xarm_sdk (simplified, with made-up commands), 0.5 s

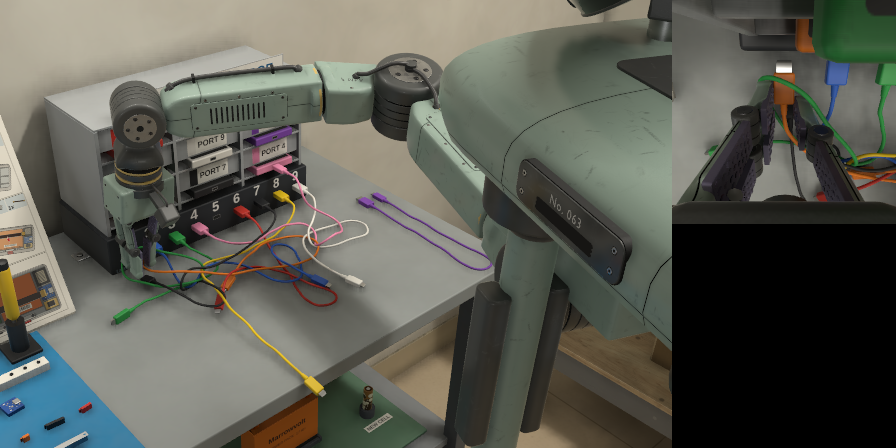R 667 408 48, 14 6 -99, 39 -92 0, 16. Base. Camera -392 490 737, 80 -29 -52, -33 -94 2
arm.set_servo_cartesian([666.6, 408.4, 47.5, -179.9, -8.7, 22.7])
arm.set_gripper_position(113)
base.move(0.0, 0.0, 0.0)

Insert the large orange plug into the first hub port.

arm.set_servo_cartesian([672.6, 411.2, 48.5, -179.9, -8.7, 22.7])
arm.set_gripper_position(2)
base.move(-0.1, 0.0, 0.0)
